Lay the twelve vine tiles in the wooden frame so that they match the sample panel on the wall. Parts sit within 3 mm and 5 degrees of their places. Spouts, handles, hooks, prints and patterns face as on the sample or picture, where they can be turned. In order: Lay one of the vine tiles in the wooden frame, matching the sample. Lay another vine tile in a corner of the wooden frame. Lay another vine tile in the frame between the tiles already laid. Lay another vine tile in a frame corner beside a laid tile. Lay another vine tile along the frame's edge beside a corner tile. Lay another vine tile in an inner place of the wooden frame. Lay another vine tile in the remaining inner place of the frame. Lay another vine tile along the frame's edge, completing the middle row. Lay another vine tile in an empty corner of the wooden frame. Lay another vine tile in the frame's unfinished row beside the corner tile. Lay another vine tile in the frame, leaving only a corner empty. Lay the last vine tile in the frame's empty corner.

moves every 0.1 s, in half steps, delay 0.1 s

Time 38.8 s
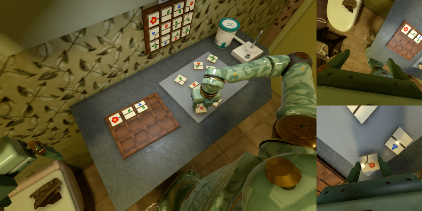C561 R548661335500600500599500512051e620603345 L431594255501600499568500574110e435557185

R453466509500452498500
R437476511500438498500
R427486513500428500500
R425494513500424500500
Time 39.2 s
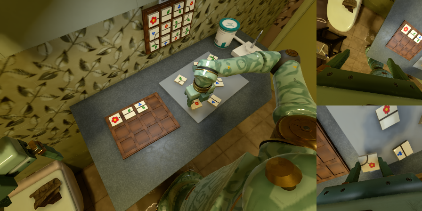C561 R538654337500600500589500545051e610603349 L431594255501600499568500574110e435557185

R425500513500422500500
R423500513500422502500
R423502513500422502500
R423506515500422500500
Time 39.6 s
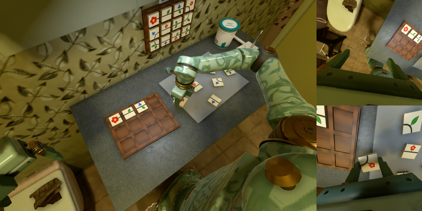C561 R523653339501600500555500583051e593603353 L431594255501600499568500574110e435557185

R425510515500422500500
R425514513500422502500
R429518513500428502500
R435520512500432502500
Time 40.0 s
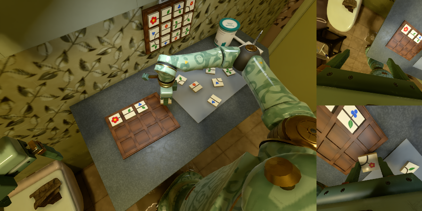C561 R504655343500600499492501600051e577601353 L430594255501600499568500574110e435557185

R447516510502446502500
R465512507502464502500
R480508503500478502500
hold
